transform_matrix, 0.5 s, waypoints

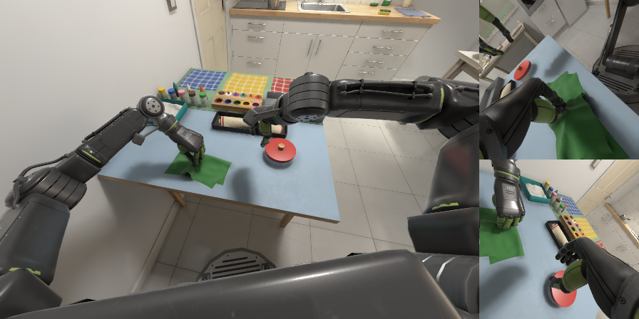R 441 -120 169, 4 2 -100, 96 27 5, 38, tips 15 20 124, 21 74 126, 4 73 125, -12 74 121, -28 76 109. L 480 104 40, -1 0 -100, 41 91 -1, 0, tips 16 -41 125, 22 -53 126, 8 -50 126, -12 -47 122, -28 -48 109. Base. Camera 97 -11 518, 60 -9 -79, -14 -99 0
right matrix: -0.275 0.961 0.043 0.441 0.961 0.274 0.020 -0.120 0.007 0.046 -0.999 0.169; gripper: 0.038; thumb: 0.015 0.020 0.124; index: 0.021 0.074 0.126; middle: 0.004 0.073 0.125; ring: -0.012 0.074 0.121; little: -0.028 0.076 0.109
left matrix: -0.912 0.409 -0.007 0.480 0.409 0.912 -0.004 0.104 0.005 -0.006 -1.000 0.040; gripper: 0.000; thumb: 0.016 -0.041 0.125; index: 0.022 -0.053 0.126; middle: 0.008 -0.050 0.126; ring: -0.012 -0.047 0.122; little: -0.028 -0.048 0.109
base: 0.000 0.000 0.000

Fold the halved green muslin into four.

right gripper: 0.039; thumb: 0.015 0.019 0.125; little: -0.028 0.075 0.109
left matrix: -0.912 0.409 -0.006 0.480 0.409 0.912 -0.004 0.104 0.004 -0.006 -1.000 0.074; gripper: 0.001; thumb: 0.021 -0.080 0.103; index: 0.018 -0.028 0.114; middle: 0.005 -0.038 0.119; little: -0.028 -0.049 0.109
base: 0.001 0.000 0.000
